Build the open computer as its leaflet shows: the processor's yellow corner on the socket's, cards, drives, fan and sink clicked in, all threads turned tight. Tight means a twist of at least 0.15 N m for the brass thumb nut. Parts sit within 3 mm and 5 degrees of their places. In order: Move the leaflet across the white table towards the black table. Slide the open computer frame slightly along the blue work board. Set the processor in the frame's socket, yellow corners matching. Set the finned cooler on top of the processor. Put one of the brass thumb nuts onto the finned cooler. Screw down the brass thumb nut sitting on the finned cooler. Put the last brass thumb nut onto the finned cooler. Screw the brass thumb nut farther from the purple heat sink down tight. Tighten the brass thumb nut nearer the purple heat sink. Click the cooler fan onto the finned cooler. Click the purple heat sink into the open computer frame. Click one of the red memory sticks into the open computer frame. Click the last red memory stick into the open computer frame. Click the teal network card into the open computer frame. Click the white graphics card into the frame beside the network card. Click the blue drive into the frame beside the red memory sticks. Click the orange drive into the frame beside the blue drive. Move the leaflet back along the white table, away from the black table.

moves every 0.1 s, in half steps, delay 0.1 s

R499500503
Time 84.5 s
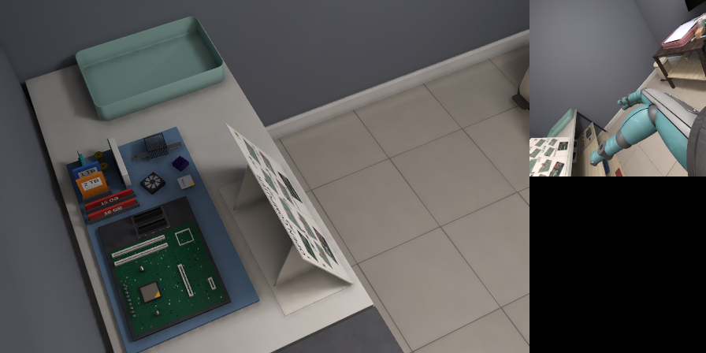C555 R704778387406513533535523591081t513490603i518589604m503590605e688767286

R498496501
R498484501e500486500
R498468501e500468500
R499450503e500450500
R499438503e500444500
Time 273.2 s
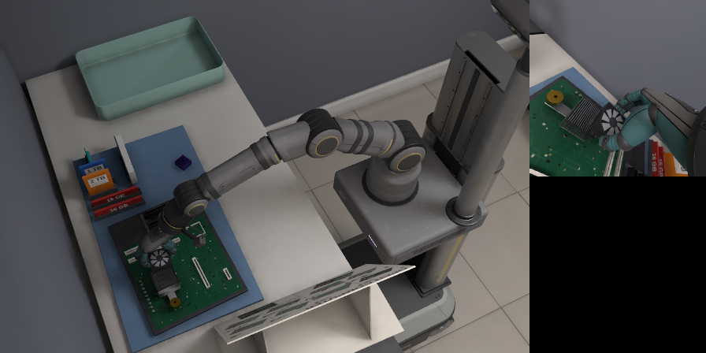C555 R432817413500600501407500464046t513510604i520568605m506568605e526754456

R506524468498486499500
hold
hold
hold
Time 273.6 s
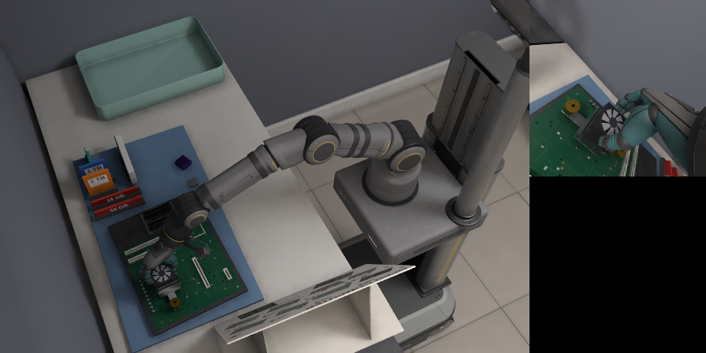C555 R433821406500600500410500456046t513510604i520568605m506568605e524758455

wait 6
R502500505498498499500
R504500506
R504504508
R502508505
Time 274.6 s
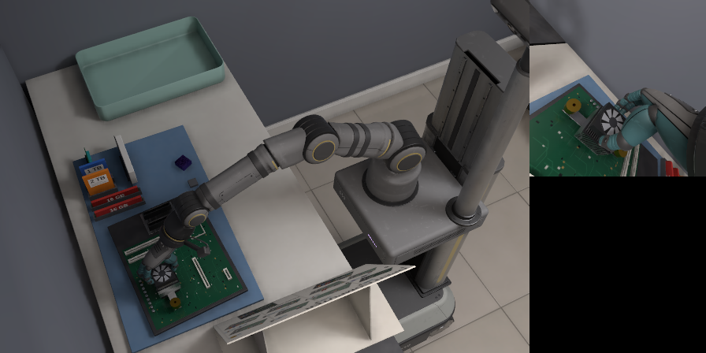C555 R434821407500600499411500455046t513510604i520568605m506568605e524757456

R500512504
R501514503
hold
hold
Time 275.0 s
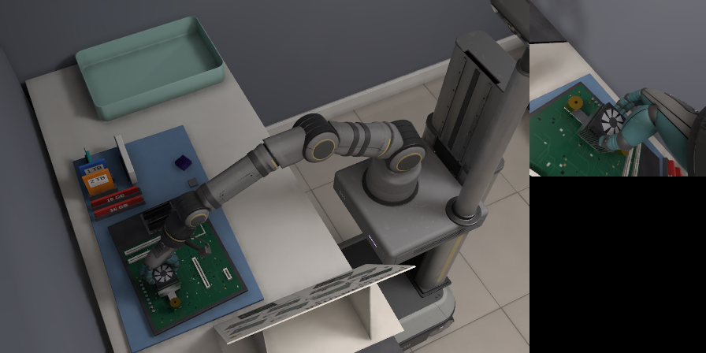C555 R434823407500600499411500455046t513510604i520568605m506568605e524757456

hold
hold
Rt500506500i500497500m500497500
Rt500501500i500499500m500499500
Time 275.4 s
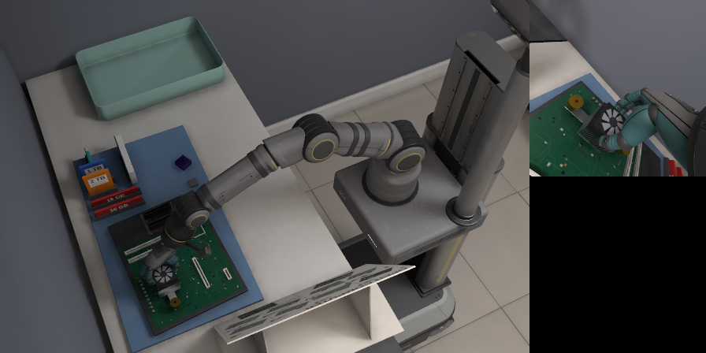C555 R434824407500600499411500455046t513510604i520568605m506568605e524757456

Rt500499500i500501500m500501500
Rt500498500i500501500m500501500
Rt500498500i500502500m500502500
Rt500497500i500503500m500502500
Rt500496500i500505500m500505500
Ri500503500m500504500
hold
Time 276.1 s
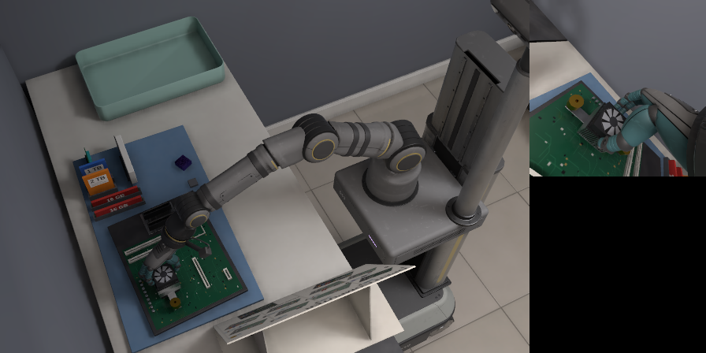C555 R434824407500600499411500455056t513505604i520574605m506574605e524757456

hold
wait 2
R498492499
R498472499
R489458494499498504500
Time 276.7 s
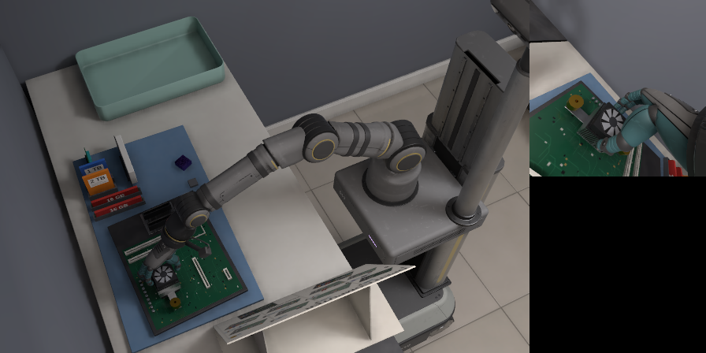C555 R434823407500600499411500455058t513504604i520574605m506575605e524757456

R470462484496498511500
R457480478494500517500
R459504478494500517500
R471518485495500513500
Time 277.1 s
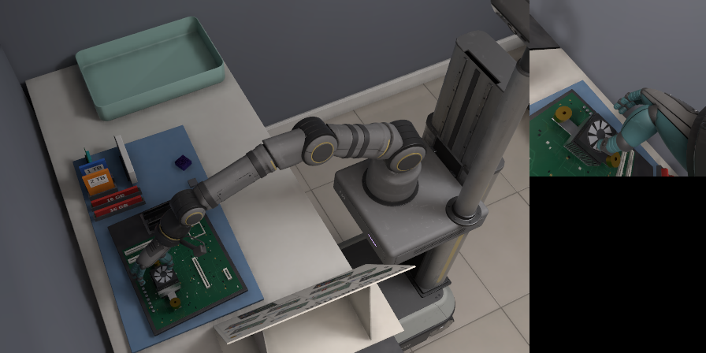C555 R429818405495600497411494455058t513504604i520574605m506575605e523759455

R486526493
R494528498
R497530501
R499536502
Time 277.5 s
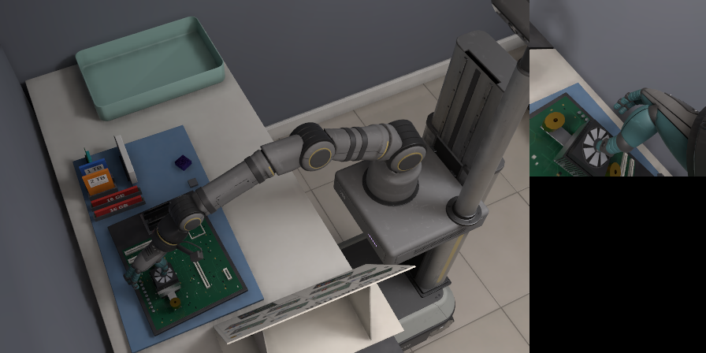C555 R426820403490599496412489455059t513503604i520574605m506575605e522763454

hold
hold
hold
R498528499
R496514499
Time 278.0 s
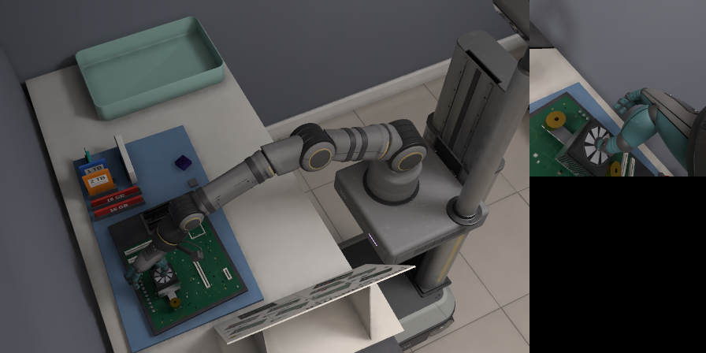C555 R427820403491600496411490455058t513505604i520574605m506575605e521763454

R496504499t499500501
R496502499
R497502501
hold
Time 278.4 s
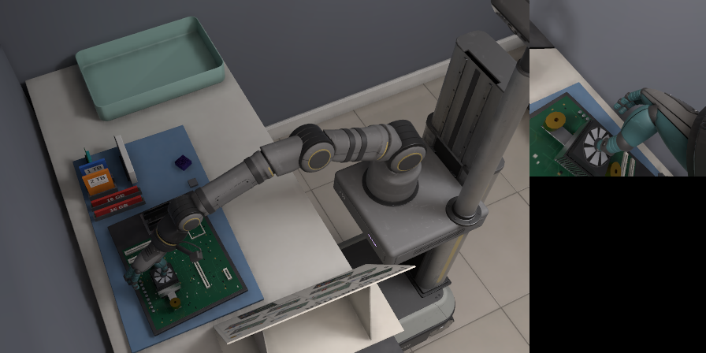C555 R426820403491600496412490454058t512504605i520574605m506575605e522763454

hold
hold
R514496509502500494500t500501500
R530490518504500489500
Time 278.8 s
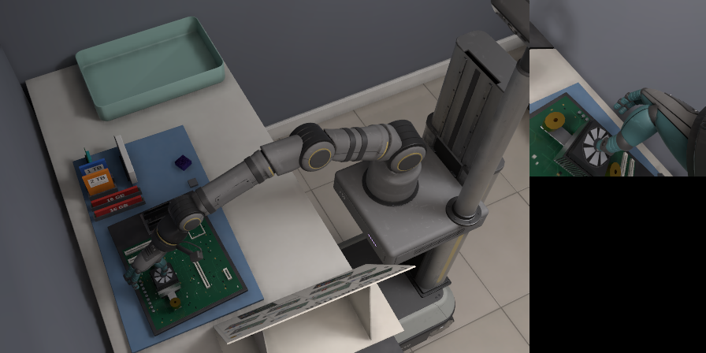C555 R427820403491600496411490454058t513505605i520574605m506575605e522762454

R540498524506500483500
R542510524506500483500
R528522517t500499500
R515526510
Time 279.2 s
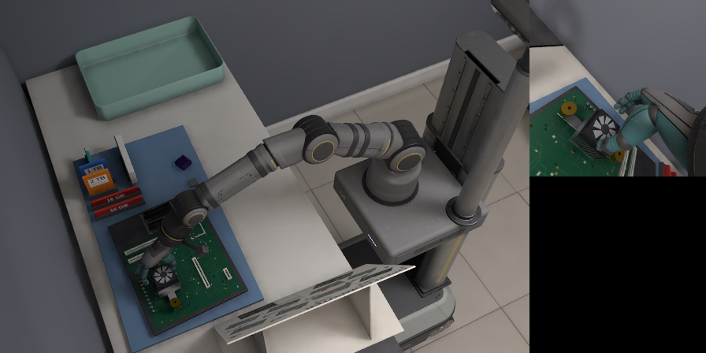C555 R432820407499600499411498454057t513505605i520574605m506575605e524758456

hold
hold
hold
R500500500
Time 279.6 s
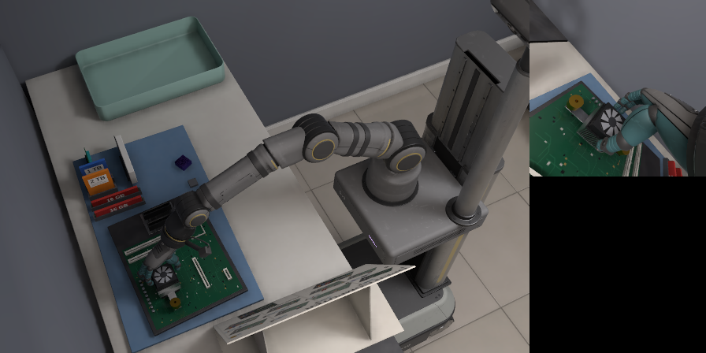C555 R434823407500600500411500454058t513504605i520574605m506575605e524757456

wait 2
Rt500503500i500495500m499495500
R499500502
Ri500495500m500495500
Rt500503500i500495500m500495500
Ri499500500m500495500
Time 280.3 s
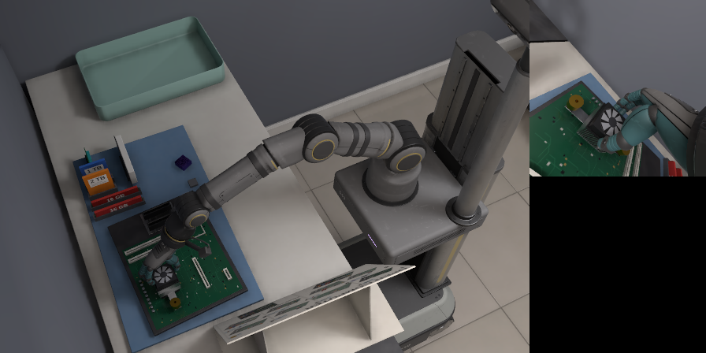C555 R434823407500600500411500454050t513507605i520569605m505570606e524757456

Rt500503500i500501500m500500499
Rt500503500m500501500
hold
Rt500499500
Rt500504499i499497500m500496499
Rt500509499i499494500m500494499
Rt501513498i499493499m500493498
Rm500493499
R500496500t501514498i500492499m500492498
Rm500492499
hold
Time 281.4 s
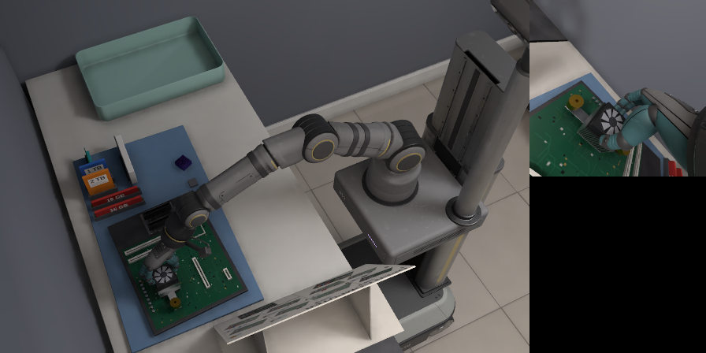C555 R434824407501600500411500454045t513511604i520569605m506569605e524758456

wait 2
Rt500507500i500496500m500496500
Rt500501500i500501500m500500499
Rt500499500m500501500
Rt500499500i500502500m500502500
Rt500498500i500502500m500502500
Rt500498500i500503500m500503500
Rt500495500i500504500m500504500
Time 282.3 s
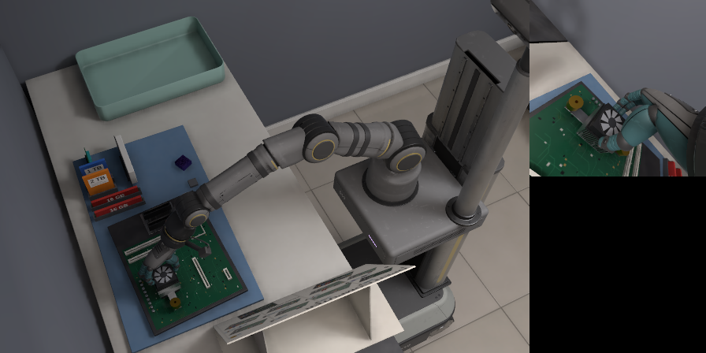C555 R434823407500600500411500454051t513508605i520572605m506572605e524757456

Rt500496500
hold
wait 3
R499488502
R499470502
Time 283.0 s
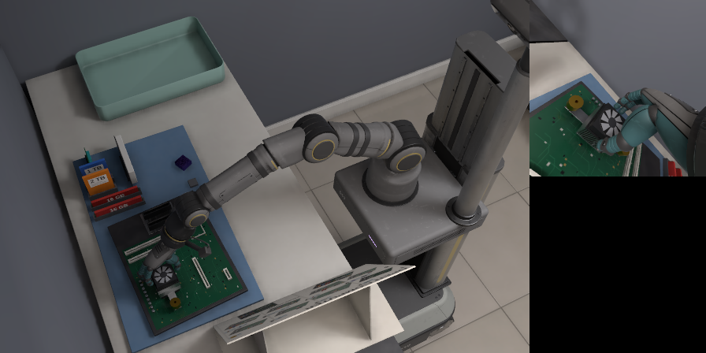C555 R434823407500600500411500454058t513504605i520575605m506575605e524757456

R499452502
R502442501
R500446500
R500458500
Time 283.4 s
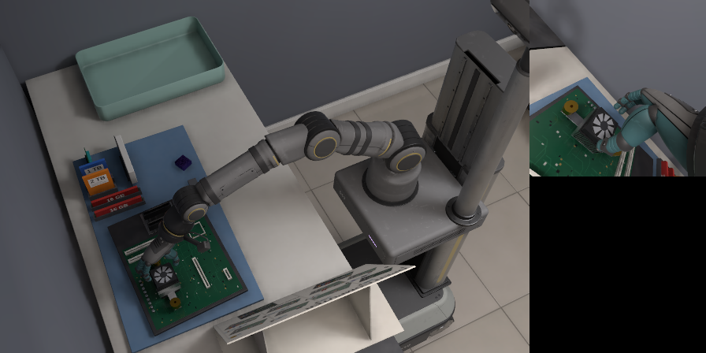C555 R434816407500600500411500454058t513504605i520575605m506575605e525756456

R500472500
hold
hold
hold
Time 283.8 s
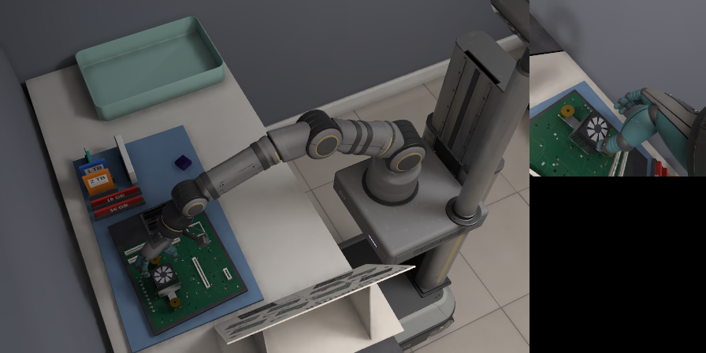C555 R434812407500600500411500454058t513504605i520575605m506575605e525755456

R499500502
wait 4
R499500502
hold
hold
B500497500
B500490500
B500479500
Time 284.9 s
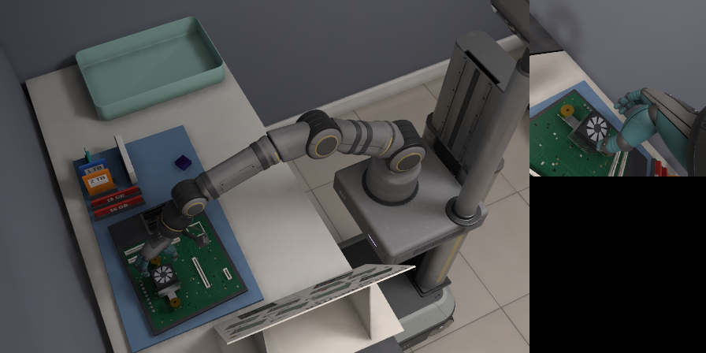C555 R433812408500600500411500454058t513504605i520575605m506575605e525755457

B500468499
B500457499
B500448499
B500440499
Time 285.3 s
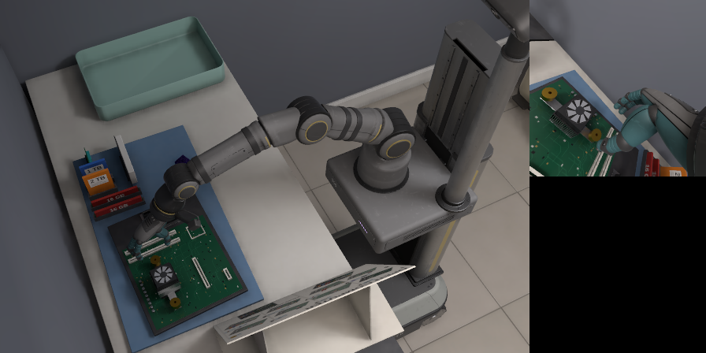C555 R427812421500600500411500455058t513504605i520575605m506575605e520755467

B500434499
B500430499
B500428499
B500427498
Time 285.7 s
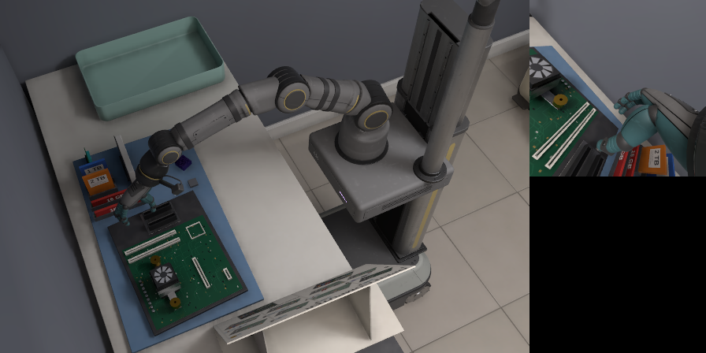C555 R414812449500600500411500455058t513504605i520575605m506575605e506755497

B500429498
B500432499
B500438499
B500445499
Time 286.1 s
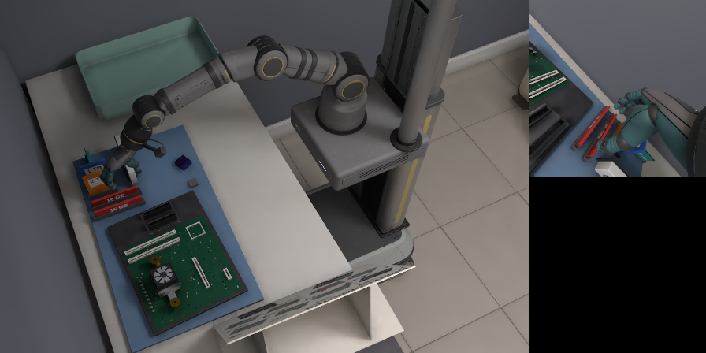C555 R403812475500600499411500455058t513504605i520575605m506575605e495755523

B500454499
B500463499
B500474499
B500485500
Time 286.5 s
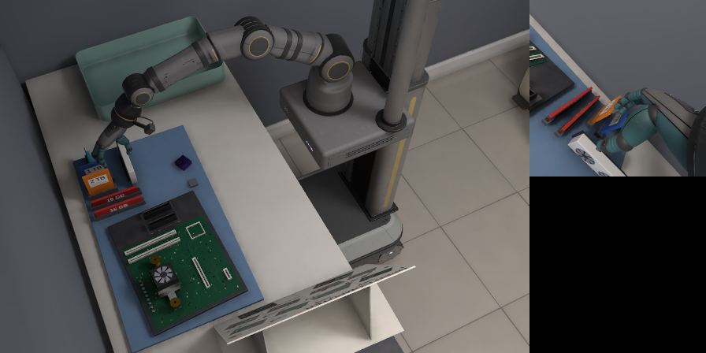C555 R396812489501600499410500455058t513504605i520575605m506575605e489755535

hold
hold
hold
hold
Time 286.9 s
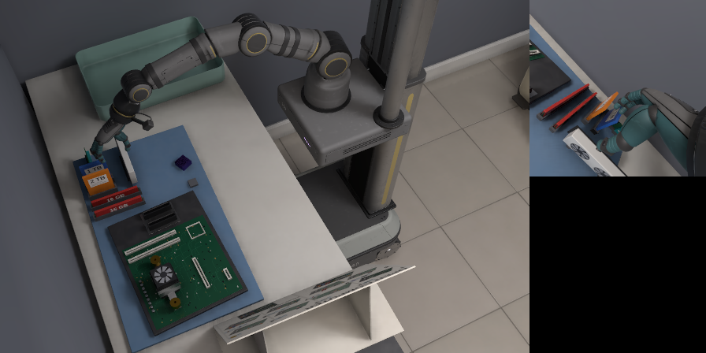C555 R396812491500600500411500455058t513504605i520575605m506575605e488755538

hold
hold
hold
R520492509498494499500t500505500i500495500m500495500
R543490518494488498500
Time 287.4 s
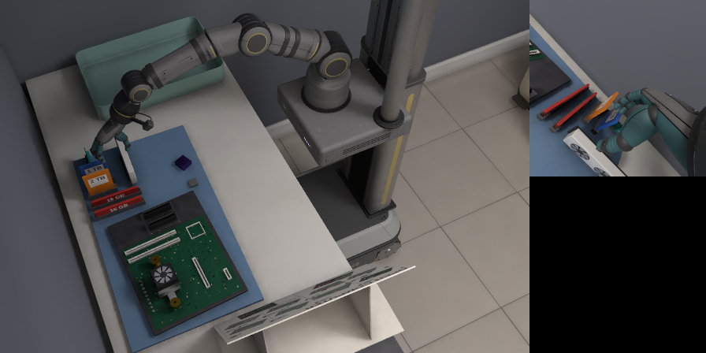C555 R396812491500600500411500455058t513504605i520574605m506575605e488755539

R576506530491478495500
R605530540489470494500t500503500i499498500
R622552546488464491500t500501500i500499500
R629564549486462491500t500503500i500498500m500498500
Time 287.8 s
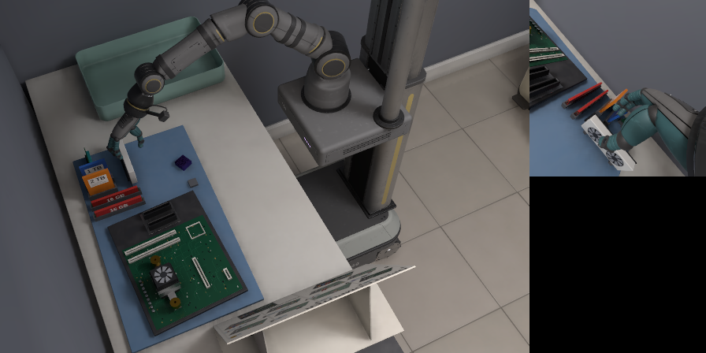C555 R408814495503600495417500445048t513509605i520570605m506570605e492746546

R624568545487462489500t500501500i500499500m500499500
R615568542489466490500t500499500
R595564532491470490500t500499500i500501500
R574560525494478494500
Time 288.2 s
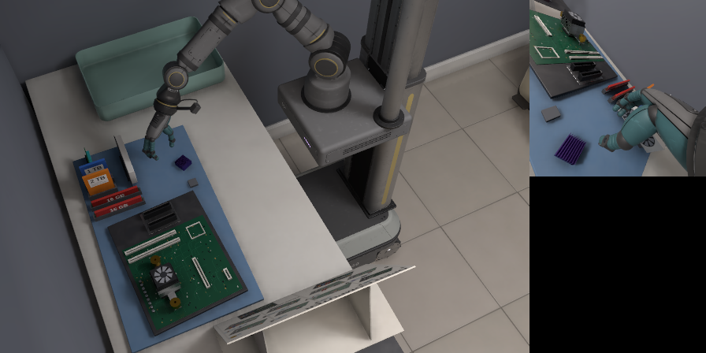C555 R429826503510599490430500428047t513510605i520569605m506569605e498740565

R548550515496486494500
R529538508
R512524502499496497500
hold
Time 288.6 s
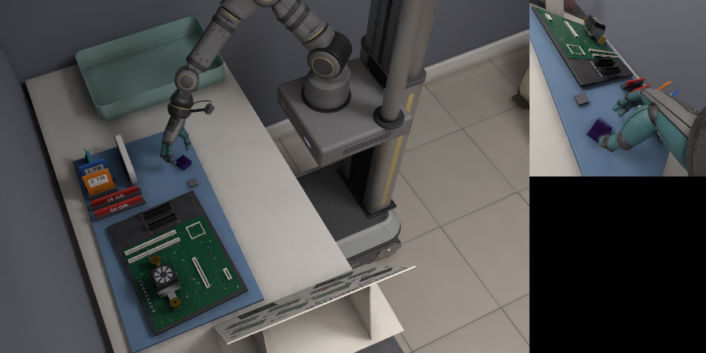C555 R436833505513599489435500424047t513510605i520569605m506569605e497742569

hold
R499500502
hold
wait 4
R501518498
